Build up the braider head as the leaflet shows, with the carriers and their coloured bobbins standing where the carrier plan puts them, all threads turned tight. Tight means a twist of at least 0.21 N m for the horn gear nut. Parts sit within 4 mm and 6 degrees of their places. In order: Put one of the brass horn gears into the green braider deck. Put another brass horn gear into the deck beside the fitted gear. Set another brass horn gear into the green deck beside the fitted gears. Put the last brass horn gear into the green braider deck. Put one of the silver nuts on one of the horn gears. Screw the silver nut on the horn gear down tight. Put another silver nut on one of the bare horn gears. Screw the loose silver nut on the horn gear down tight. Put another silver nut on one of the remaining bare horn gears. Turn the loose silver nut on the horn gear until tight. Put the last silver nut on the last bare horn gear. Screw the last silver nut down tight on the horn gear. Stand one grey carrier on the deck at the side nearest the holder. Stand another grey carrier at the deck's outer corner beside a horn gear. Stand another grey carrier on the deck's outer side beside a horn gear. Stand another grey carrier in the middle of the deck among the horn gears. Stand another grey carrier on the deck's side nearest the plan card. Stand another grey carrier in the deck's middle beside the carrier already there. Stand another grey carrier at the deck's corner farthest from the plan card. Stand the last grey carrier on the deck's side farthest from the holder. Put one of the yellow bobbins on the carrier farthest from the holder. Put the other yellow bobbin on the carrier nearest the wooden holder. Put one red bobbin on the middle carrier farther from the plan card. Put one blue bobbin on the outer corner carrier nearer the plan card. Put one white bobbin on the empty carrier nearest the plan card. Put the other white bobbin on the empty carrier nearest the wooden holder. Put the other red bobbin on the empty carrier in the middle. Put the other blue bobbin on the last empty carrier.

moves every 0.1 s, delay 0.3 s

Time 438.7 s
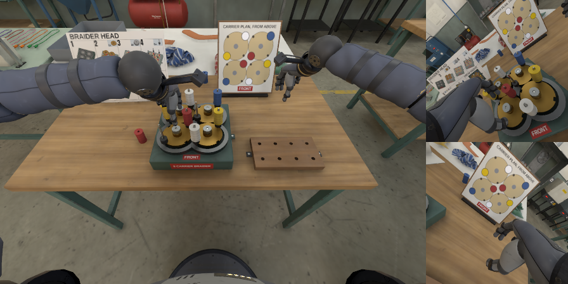C552 R564598390499600500496500600051t515514625i524579626m506579625r490540566l478539559e611550298 L468588352502600501504501400054t515488624i523419626m507419625r490460566l479461559e391545302 E500552

L464525512
L468534510500500501500e486509483
L470539510
L472540509
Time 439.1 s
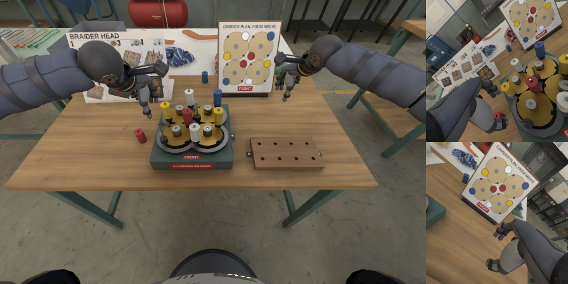C552 R564598390499600500496500600051t515514625i524579626m506579625r490540566l478539559e611550298 L449589358502600501504501400054t515488624i523419626m507419625r490460566l479461559e380547291 E500552

L473541508500500501500
L475538508
L481532506
L487524504
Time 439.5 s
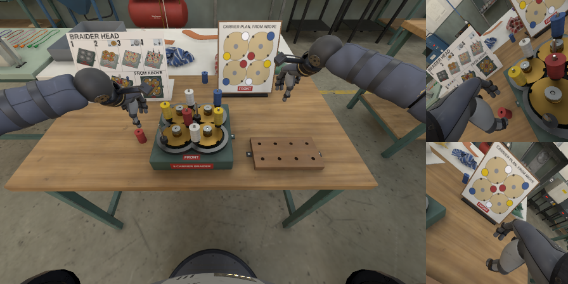C552 R564598390500600500496500600051t515514625i524579626m506579625r490540566l478539559e611550298 L434608363501600500504500400054t515488624i523419626m507419625r490460566l479461559e374555283 E500552

L493514502
L497507500
hold
L500500500
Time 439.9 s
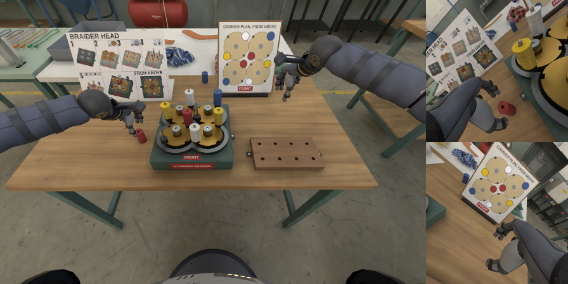C552 R564599390500600500496500600051t515514625i524579626m506579625r490540566l478539559e611550298 L427620365500600500503500400054t515488624i523419626m507419625r490460566l479461559e373558282 E500552

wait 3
L500503500499500500500t500496500i500504500m500504500
L500507500t500495500i500505500m500505500
L500512499
L500515499t500495500i500506500m500505500
